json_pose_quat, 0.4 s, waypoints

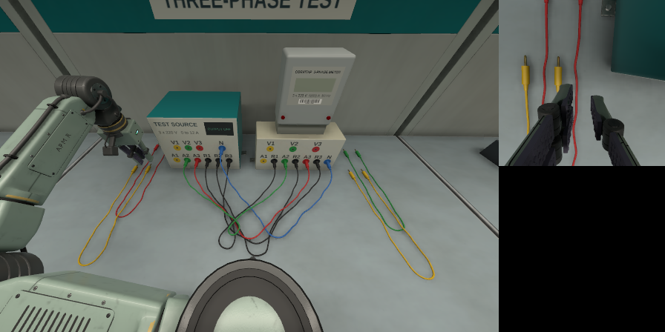R 660 363 97, 20 0 -98, 3 -100 1, 19. Base. Head 0 46. Camera 237 0 489, 70 0 -72, 0 -100 0
{"arm": {"position": [0.660, 0.363, 0.097], "rotation": [0.002, 0.995, 0.016, 0.102], "gripper": 0.019}, "base": [0.000, 0.000, 0.000], "head": [-0.001, 0.800]}

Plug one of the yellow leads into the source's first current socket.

{"arm": {"position": [0.677, 0.399, 0.098], "rotation": [-0.004, 0.994, 0.023, 0.107]}}
